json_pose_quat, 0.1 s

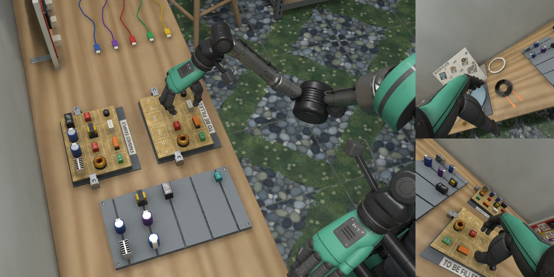R 473 -553 88, 0 -2 -100, 98 -17 0, 46, tips 15 14 124, 24 75 125, 6 75 125, -10 40 66, -21 40 59. L 490 10 279, 0 0 -100, -100 0 0, 96, tips 15 12 123, 21 -106 124, 4 -106 125, -13 -107 122, -28 -104 102. Base. Camera 832 210 1104, -29 -51 -81, -87 49 1
{"right": {"position": [0.473, -0.553, 0.088], "rotation": [0.006, 0.766, 0.643, -0.005], "gripper": 0.046, "thumb": [0.015, 0.014, 0.124], "index": [0.024, 0.075, 0.125], "middle": [0.006, 0.075, 0.125], "ring": [-0.010, 0.040, 0.066], "little": [-0.021, 0.040, 0.059]}, "left": {"position": [0.490, 0.010, 0.279], "rotation": [0.000, -0.707, 0.707, 0.000], "gripper": 0.096, "thumb": [0.015, 0.012, 0.123], "index": [0.021, -0.106, 0.124], "middle": [0.004, -0.106, 0.125], "ring": [-0.013, -0.107, 0.122], "little": [-0.028, -0.104, 0.102]}, "base": [0.000, 0.000, 0.000]}

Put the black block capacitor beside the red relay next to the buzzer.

{"right": {"position": [0.510, -0.508, 0.086], "rotation": [0.006, 0.765, 0.643, -0.004], "gripper": 0.042, "thumb": [0.015, 0.019, 0.124], "ring": [-0.010, 0.040, 0.065], "little": [-0.022, 0.040, 0.058]}, "left": {"position": [0.491, 0.009, 0.277]}}
